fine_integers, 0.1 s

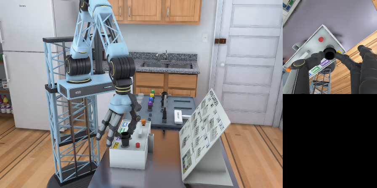R 765 -88 1063, 0 3 -100, 5 -100 -3, 31, tips 0 -28 176, 30 95 176, 0 26 178, -30 108 170. Camera 1557 -573 1538, -77 55 -31, 58 81 1
76453,-8752,106343,-31121,-781,28,3055,0,-2822,17568,3034,9492,17629,0,2563,17783,-3034,10825,17014

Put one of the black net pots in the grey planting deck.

76461,-8753,104708,-31109,-785,27,1566,0,-1918,17286,3034,9523,17603,0,1092,17292,-3034,10910,16981
